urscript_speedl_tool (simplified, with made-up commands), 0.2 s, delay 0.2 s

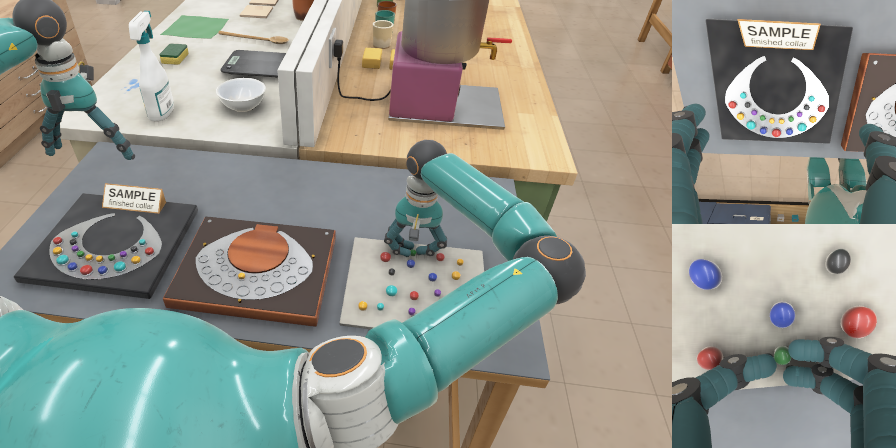R 163 750 737, 0 100 0, -98 0 20, 7, tips 0 -15 129, 12 12 131, -12 6 130. L -454 526 785, 0 100 0, 99 0 -15, 126, tips 0 75 145, 12 -74 147, -12 -74 147. Base. Camera 757, 0 67 74, 100 0 0

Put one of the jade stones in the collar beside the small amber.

right: speedl(in_tool([0.000, 0.000, -0.051, 0.00, 0.00, 0.00]), a=5)
right: rq_move(248)
right: set_thumb([0.000, 0.000, 0.000])
right: set_index([0.000, 0.000, 0.000])
right: set_middle([0.000, 0.000, 0.000])
left: speedl(in_tool([0.000, 0.000, 0.000, 0.00, 0.00, 0.00]), a=5)
left: rq_move(0)
left: set_thumb([0.000, 0.000, 0.000])
left: set_index([0.000, 0.000, 0.000])
left: set_middle([0.000, 0.000, 0.000])
set_base([0.000, 0.000, 0.00])
